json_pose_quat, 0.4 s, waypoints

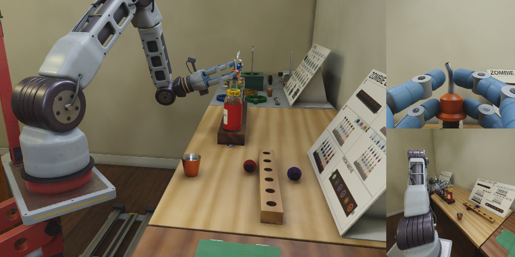R 917 40 233, 66 -66 35, -72 -69 5, 6, tips 18 -12 145, 18 10 144, -18 19 147, -18 -19 147. Base. Camera 148 -830 400, 54 78 -31, 82 -57 -1
{"arm": {"position": [0.917, 0.040, 0.233], "rotation": [0.334, 0.533, -0.205, 0.750], "gripper": 0.006, "thumb": [0.018, -0.012, 0.145], "index": [0.018, 0.010, 0.144], "middle": [-0.018, 0.019, 0.147], "ring": [-0.018, -0.019, 0.147]}, "base": [0.000, 0.000, 0.000]}

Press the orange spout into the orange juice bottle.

{"arm": {"position": [0.918, 0.039, 0.239], "rotation": [0.335, 0.537, -0.205, 0.747], "gripper": 0.000, "thumb": [0.018, -0.005, 0.141], "index": [0.018, 0.000, 0.139], "middle": [-0.018, 0.000, 0.139], "ring": [-0.018, 0.001, 0.139]}}
